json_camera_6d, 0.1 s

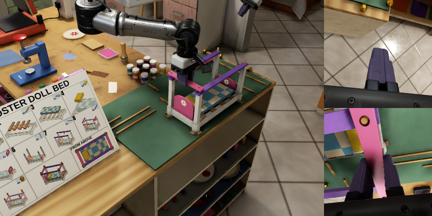R 81 -98 1088, -1 78 62, -71 43 -55, 19. L 400 -477 1580, -55 79 27, -67 -61 42, 0. Base. Camera 817, 1 -78 -63
{"right": {"position": [0.081, -0.098, 1.088], "rotation": [0.702, 0.447, -0.554, -0.712, 0.434, -0.552], "gripper": 0.019}, "left": {"position": [0.400, -0.477, 1.580], "rotation": [-0.501, -0.046, -0.864, -0.672, -0.608, 0.422], "gripper": 0.000}, "base": [0.000, 0.000, 0.000]}

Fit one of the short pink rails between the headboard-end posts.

{"right": {"position": [0.081, -0.092, 1.094], "rotation": [0.702, 0.446, -0.555, -0.712, 0.434, -0.552], "gripper": 0.000}, "left": {"position": [0.400, -0.477, 1.580], "rotation": [-0.501, -0.046, -0.864, -0.672, -0.608, 0.422], "gripper": 0.000}, "base": [0.000, 0.000, 0.000]}
